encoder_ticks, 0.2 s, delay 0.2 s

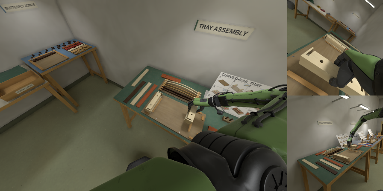R joints -57 90 77 34 62, 315 -530 114, 2 2 -100, 82 57 3, 35, tips 15 21 124, 23 71 125, 6 72 125, -10 38 59. Torso joints 872. Base. Head -23 52. Camera 118 -30 761, 57 -24 -78, -39 -92 0
1401,3074,2920,2435,2753,35,15,21,124,23,71,125,6,72,125,-10,38,59,872,0,0,2048,1788,2634

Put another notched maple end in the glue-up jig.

1402,3075,2920,2435,2753,21,17,50,115,22,56,121,6,57,120,-10,38,59,872,-74,0,2044,1788,2634
